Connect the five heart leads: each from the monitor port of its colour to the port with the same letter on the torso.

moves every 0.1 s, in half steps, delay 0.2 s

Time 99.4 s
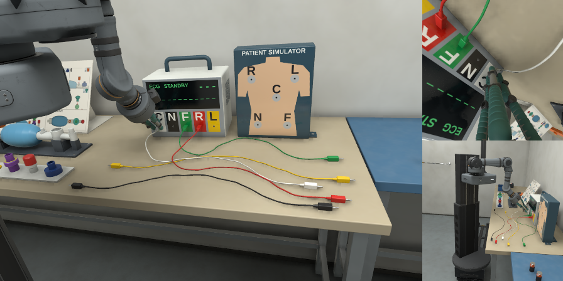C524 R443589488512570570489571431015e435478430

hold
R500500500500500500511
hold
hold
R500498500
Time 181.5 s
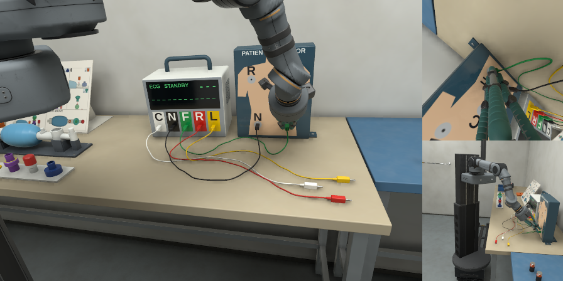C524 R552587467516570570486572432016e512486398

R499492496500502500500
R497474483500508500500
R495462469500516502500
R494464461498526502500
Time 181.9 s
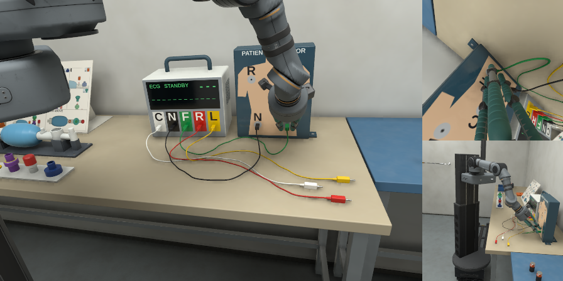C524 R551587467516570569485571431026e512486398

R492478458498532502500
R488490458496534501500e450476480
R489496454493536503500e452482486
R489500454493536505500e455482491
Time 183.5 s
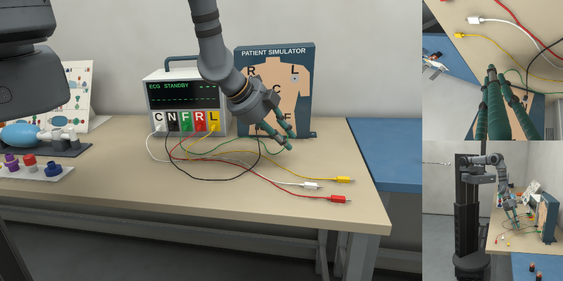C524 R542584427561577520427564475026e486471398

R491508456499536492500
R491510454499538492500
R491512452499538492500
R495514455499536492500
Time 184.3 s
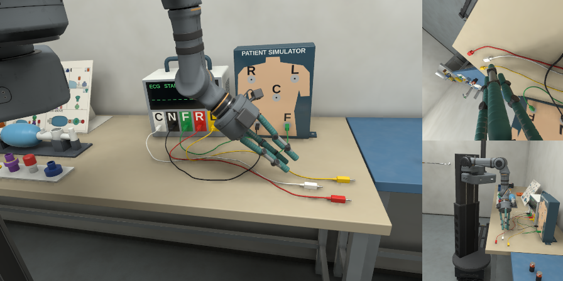C524 R539588409570570487431571512026e482478407

R505504497500506500500
hold
hold
hold
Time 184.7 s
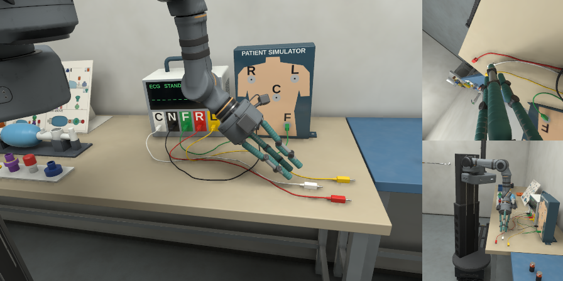C524 R541591406569570479433572519026e484481410

R519506495500500498500
R536512489
R538522488502500500500
R531524493502500500500
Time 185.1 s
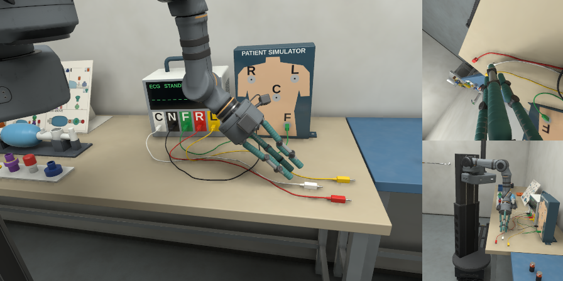C524 R543591405569569479433572519026e486483408

R519520495
R508512499
R502508498
R502508498500500498474
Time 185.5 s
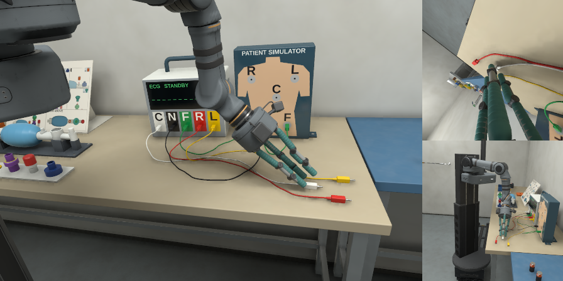C524 R549596404569570479433572519026e490488406

R502508498
R500508500
hold
hold
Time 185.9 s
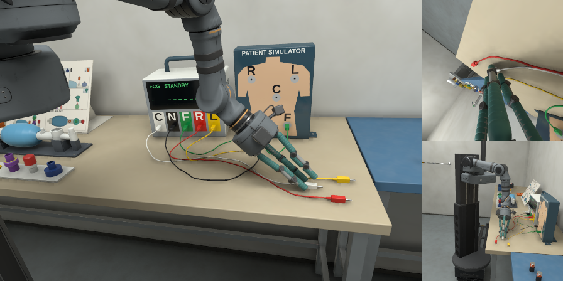C524 R549598403569569479434572520022e490489406

hold
hold
hold
hold
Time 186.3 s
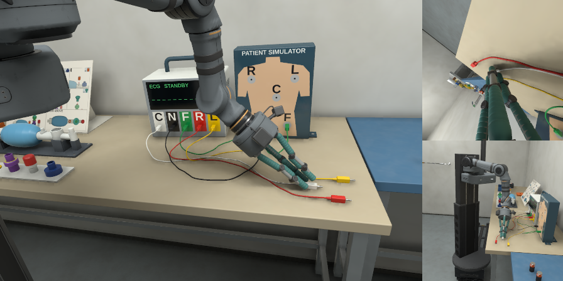C524 R549598403570569479434573520015e489490406

hold
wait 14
R502480502502492502500
R501458506502482502500
R500446512502472502500
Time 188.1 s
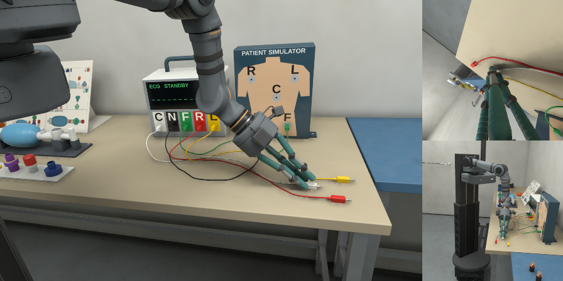C524 R549598403570569479434573520015e489490406

R497450520500468502500
R495456530499466506500
R496460536501464508500
R496464540501464508500
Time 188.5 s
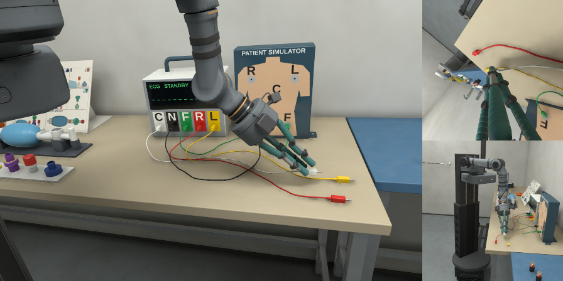C524 R549588406571570493430571508015e488479400

R494468541501464508500
R493470545499464508500
R493472547499464506500
R492474549499464506500
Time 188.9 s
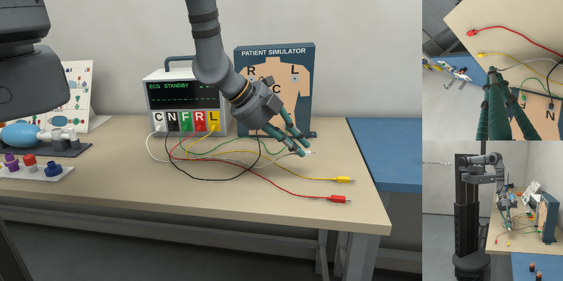C524 R548580415566574511427567488015e488469393

R493474547499462504500
R493472547502462502500
R493472547502464500500
R492472549502464498500
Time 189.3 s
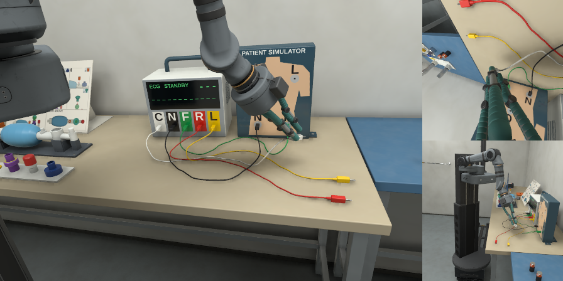C524 R546574425558577527430564467015e488462389

R494472550503464496500
R492472549505464497500
R493472547507464495500
R492476549507464495500
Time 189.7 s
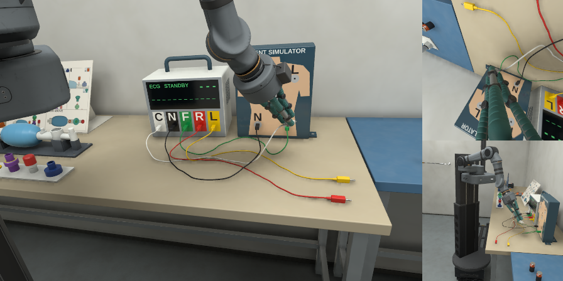C524 R544568435549576542442565451015e488459385

R494478552509464495500
R496484554509464497500
R496488554507462497500
R497496556505462497500
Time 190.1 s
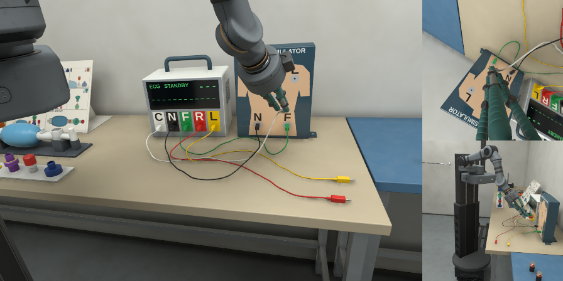C524 R542562447537572559461570440015e494458385

R500504555505464497500
R501512547504472499500
R503514535502480500500
R503508519
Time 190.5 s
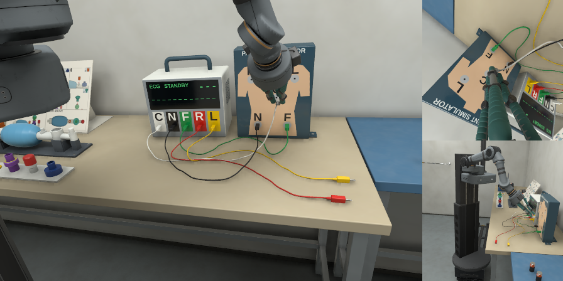C524 R542562458523569569477572435015e501460388

R501502506
hold
hold
hold
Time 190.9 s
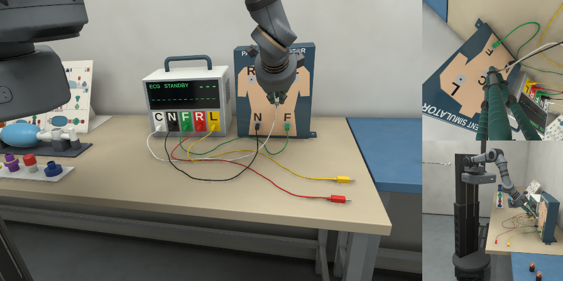C524 R542564463516568571483573434015e505463391

hold
hold
R502500498
hold
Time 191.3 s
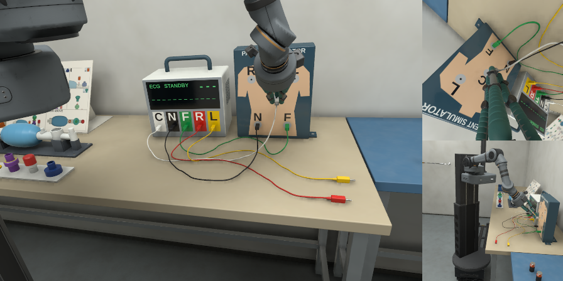C524 R542564463516568571483573434015e505463391

hold
hold
hold
hold
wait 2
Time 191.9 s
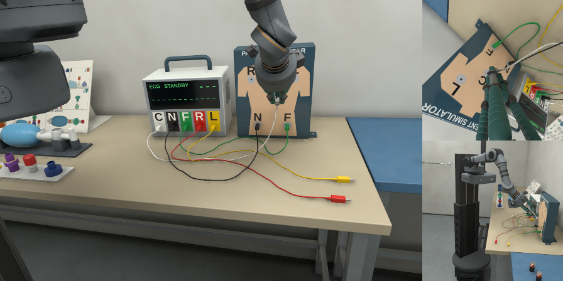C524 R543564462516568571483573434015e505463391

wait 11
R497500504
R495500509498498500500
R494500511
R498498512
R500498510
R502500510
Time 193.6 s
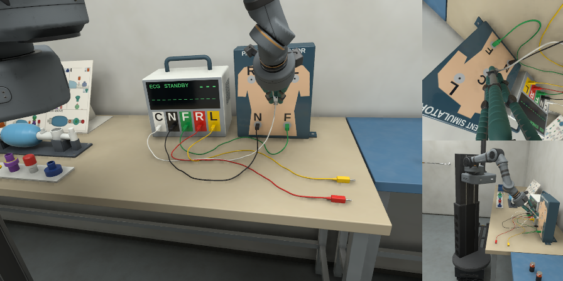C524 R542564464516569571484572433015e505463392

R504500511
R502500510
R500500510
R502500512
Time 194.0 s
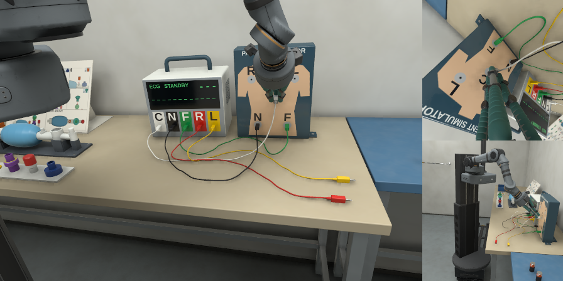C524 R542564467516569571484572433015e505463394

R501500516500498500500
R501500518502498498500
R499500518
R499498522
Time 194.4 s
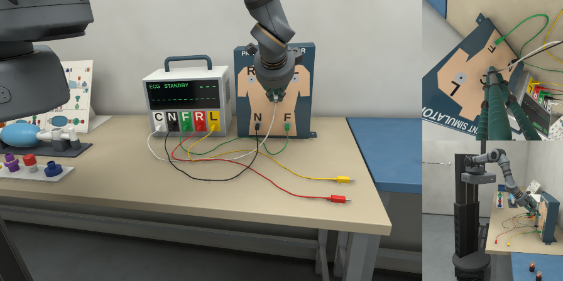C524 R543564468516569570484572433015e505463395

R500498526504496499500e497508506
R499498530e497512506
R498498528e497510508
R497496532e496512512
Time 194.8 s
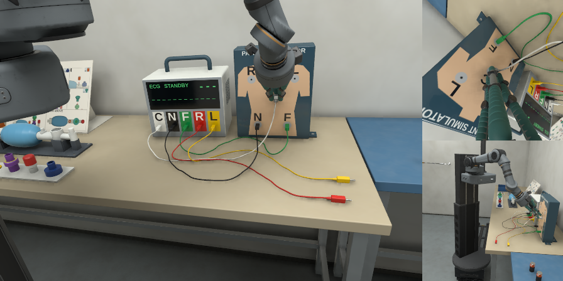C524 R543564469516569571484572433015e505464396

R498496536e498512514
R498496540507496497500
R501504506500500500500
hold
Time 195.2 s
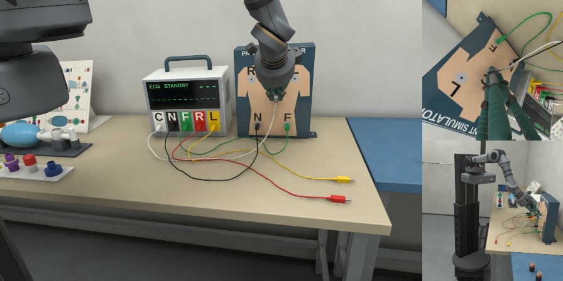C524 R543564470516569570484572433016e505464397

hold
hold
hold
hold
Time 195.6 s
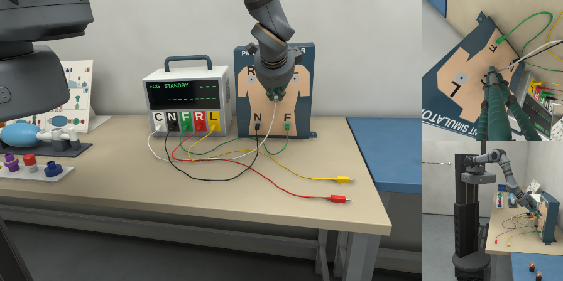C524 R543564470516570570484572432015e505464396

R500504502
R498504500
hold
hold
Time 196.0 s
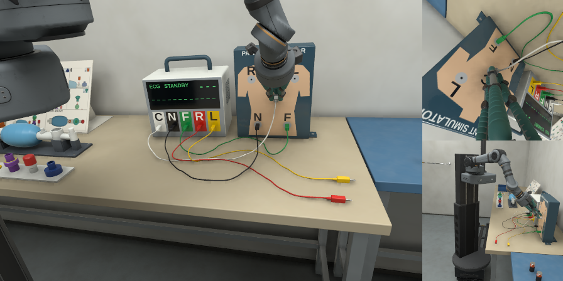C524 R543564470516569570484572433015e505464396

hold
R498502498
hold
hold
hold
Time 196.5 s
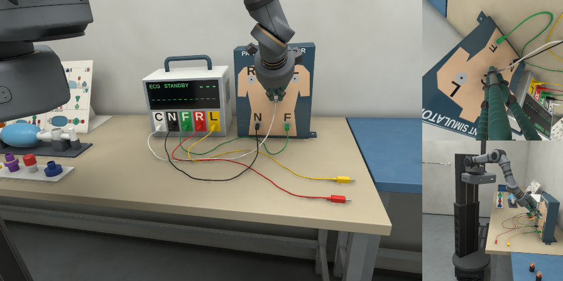C524 R543564470516569571484572433015e505464396

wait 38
R498502498498500502511
hold
hold
hold
R500498500
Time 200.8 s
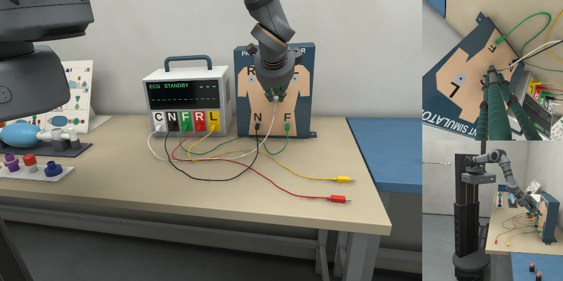C524 R543564469515570570483572432026e505464396

R498482486500504498500
R497464467500512498500
R500466449500522500500
R501484439498530502500
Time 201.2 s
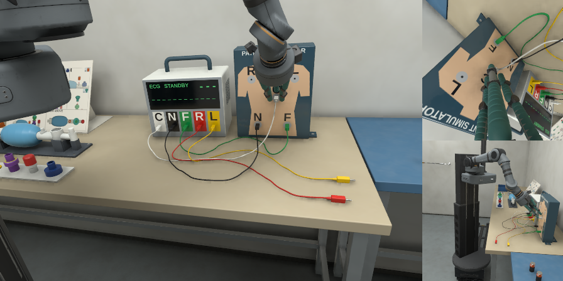C524 R543562467518570569482572433026e504462395

R504504438495534503500e459492465
R503516440493536503500
R505522440493536503500
R505526440493534505500
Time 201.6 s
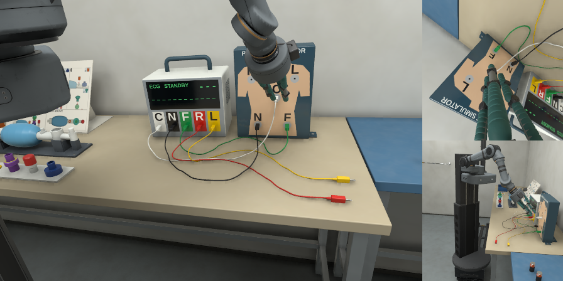C524 R543559454532571562466570437026e496457388

R507528440493536505500
R507528440493536505500
R503526442495536505500
R503528440495536505500
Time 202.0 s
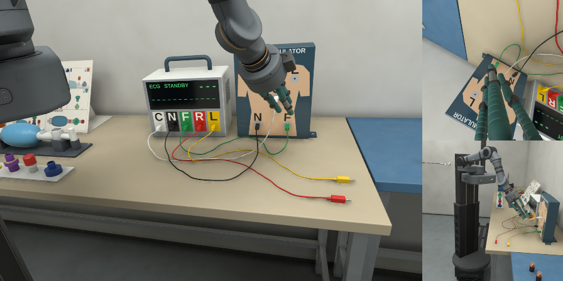C524 R545565442545575548449566445026e488459383

R505528440497536504500
R508530438498536500500
R508528436498538498500
R506526436501538496500
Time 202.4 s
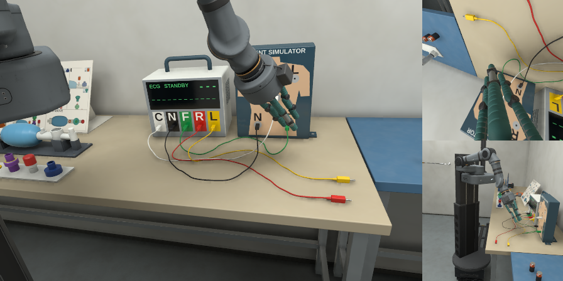C524 R545570429553578534434563459026e484462382

R506526438501536494500
R506526438501536494500
R505526440501536492500
R505526442499536492500
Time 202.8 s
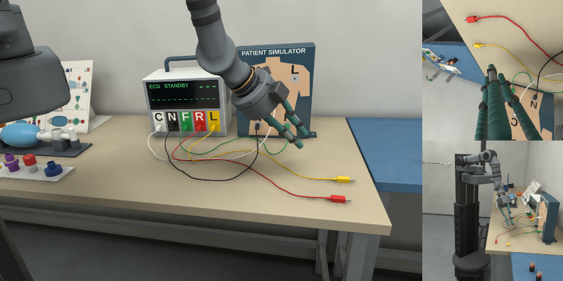C524 R547576415562576519427565478026e484465384

R505526442499536492500
R507528442499536492500
R509530443499536494500
R513532445499536494500
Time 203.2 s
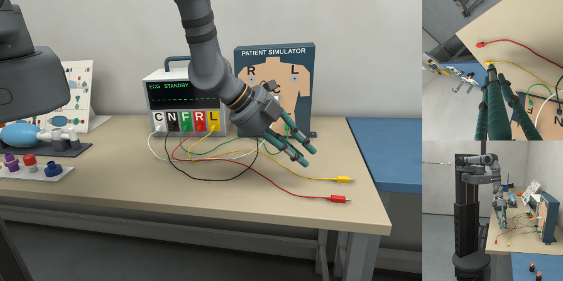C524 R548582402569572501428569498026e484471386

R515530458499530496500
R516526472498522498500
R512516486500514500500
R507508495
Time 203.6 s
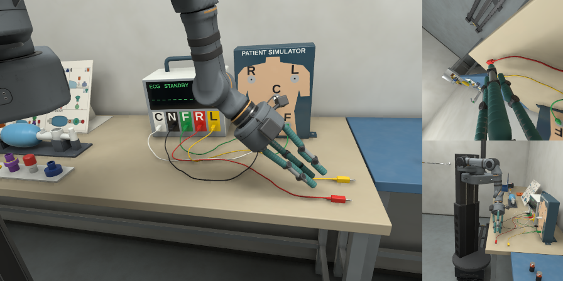C524 R551588392570570484432572514026e486480389

R502502498500502500500
hold
hold
hold
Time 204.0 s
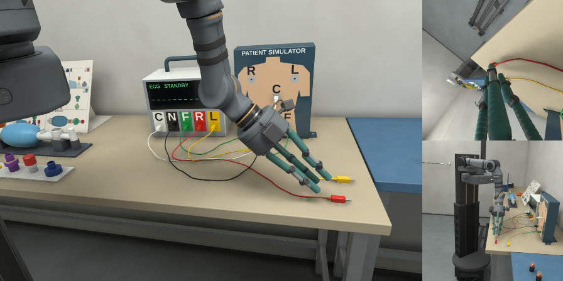C524 R552590391569570481433572518026e488482391

hold
hold
R498500500
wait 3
R519508497
R535518493
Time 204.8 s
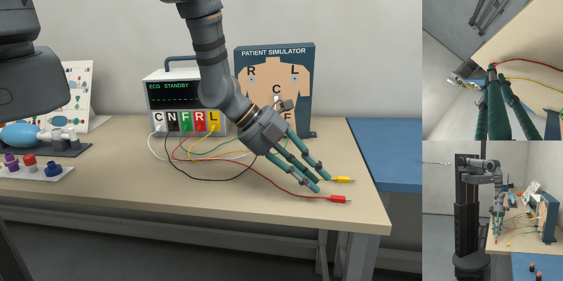C524 R552590391569570481433572517026e488482391

R539526494
R531528495
R517520497
R507512497
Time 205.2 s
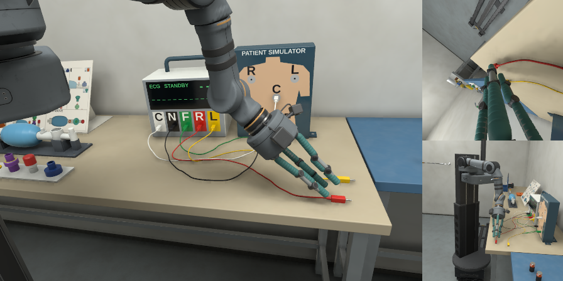C524 R558594390569570481432572517026e492486389

R502510500
R502510500502500498474
R502508500
R500506498500500500500
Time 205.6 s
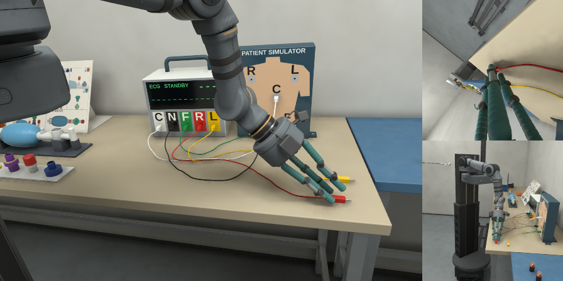C524 R560597389569570481432572517026e494490389

hold
R500502500
hold
hold
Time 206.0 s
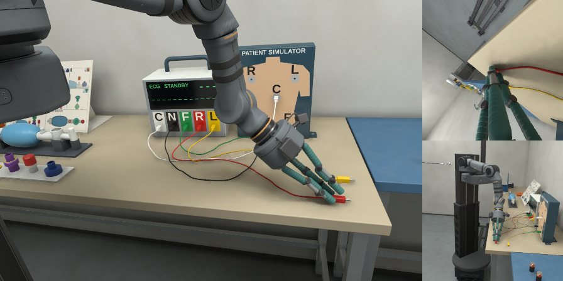C524 R560598389570569481433572518016e494491388

hold
hold
hold
hold
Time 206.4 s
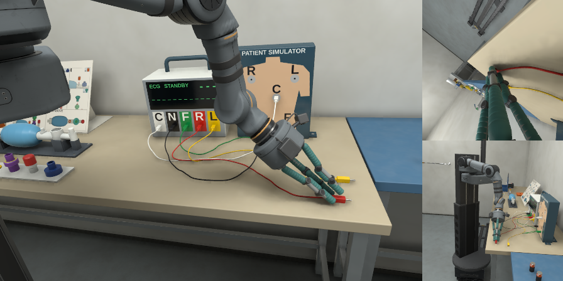C524 R560598389570569481433572518015e494492388

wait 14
R500474502500492500500
R497446508500482502500
R489432521502472502500
R481432531501466504500
R473440542499464506500e466436468
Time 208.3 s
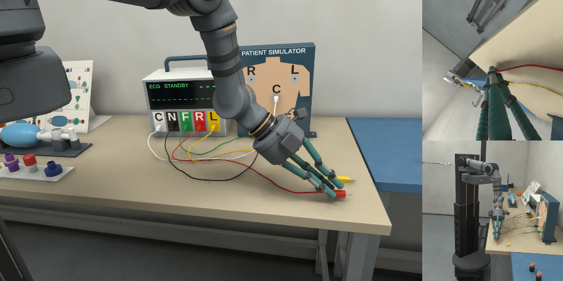C524 R560591390570570488431571512015e491482384

R468448550499464506500
R463454555499464508500
R461456557501464508500
R462458559499464508500
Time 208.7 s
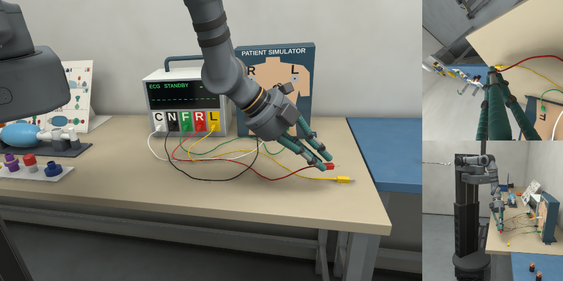C524 R554580398569572504428569496015e486472380

R462460561499462508500
R464460563499462506500
R464460561499462504500e490462496
R464460563499462504500e496462501
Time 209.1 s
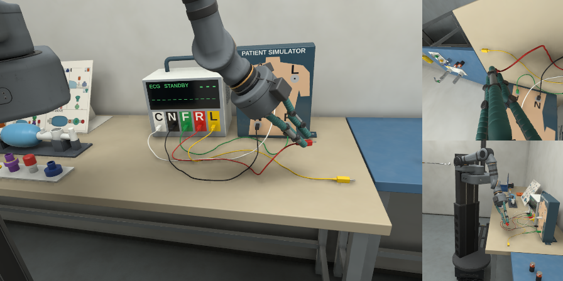C524 R545570412560577522428564473015e480459377

R465462565500462502500
R465462565502464498500
R465460567505464497500
R465462567505462497500
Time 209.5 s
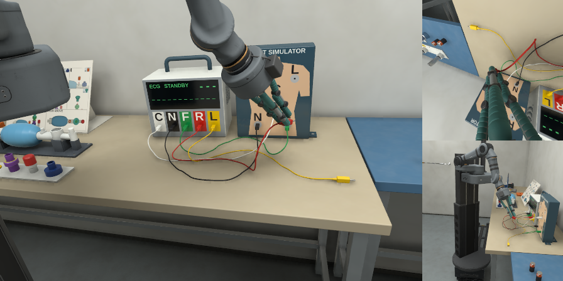C524 R538562424552578535436563456015e479453378

R469464568507462497500
R471464568507464495500
R469464568507464495500
R469466570509464495500
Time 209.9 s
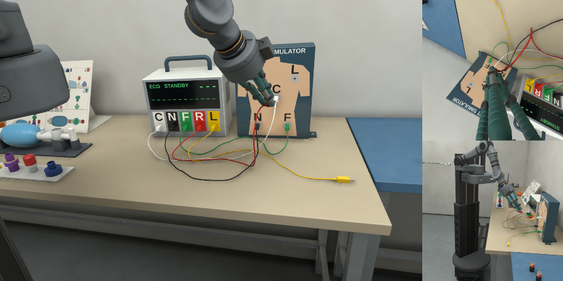C524 R531554438542575551452566442015e477448378

R473474571509464497500
R482488576506464499500
R488500575504464499500
R496510562502474498500
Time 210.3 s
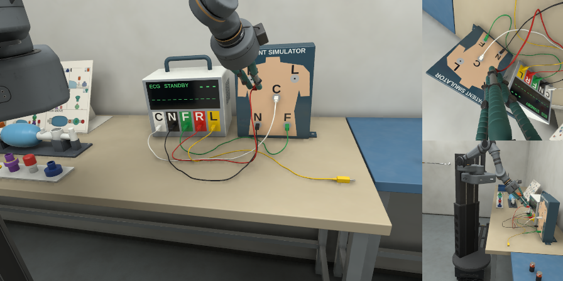C524 R524547452530571564471571436015e481444382

R501514543500484500500
R501508522
hold
hold
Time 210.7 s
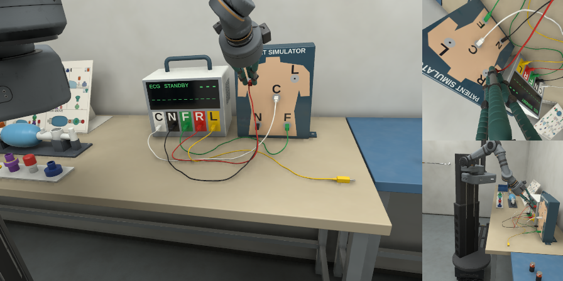C524 R523549466516570570484572432015e489447390

hold
hold
hold
hold
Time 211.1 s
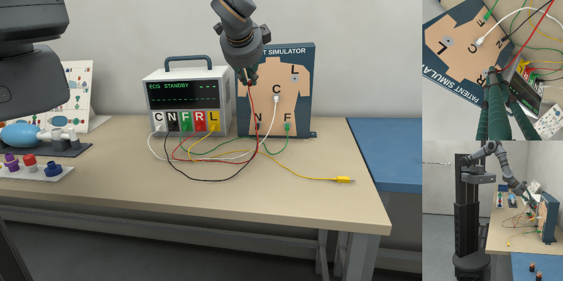C524 R523549466516570570484572432015e489448391

hold
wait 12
R501500504500498500500
R500500510
R500500512
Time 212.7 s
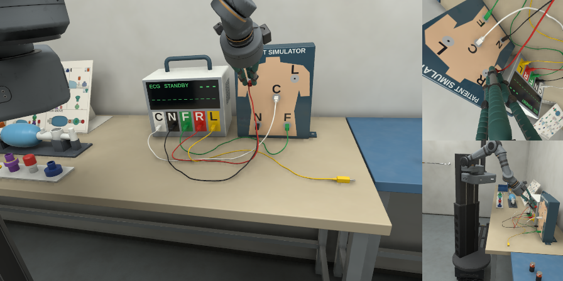C524 R523549466516570570484572432015e489448391

R500500512
R502498510
R502500510
R502500510502500500500
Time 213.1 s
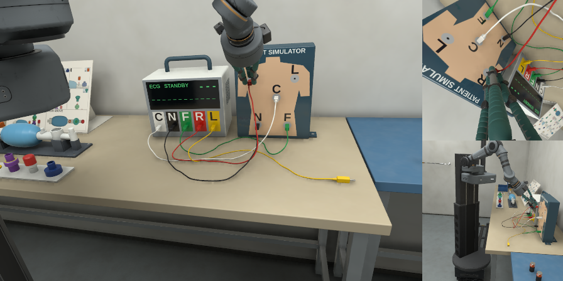C524 R523549469515570570485572432015e490448393

R502500512
R502498512
R502498514
R501498516502498498500
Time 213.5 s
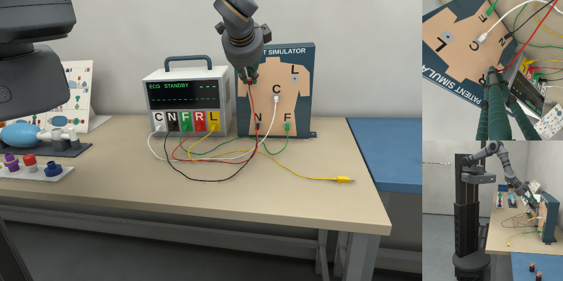C524 R523549471515569571485572432015e490449394

R501496516
R501496518505498497500
R500496524
R500496526
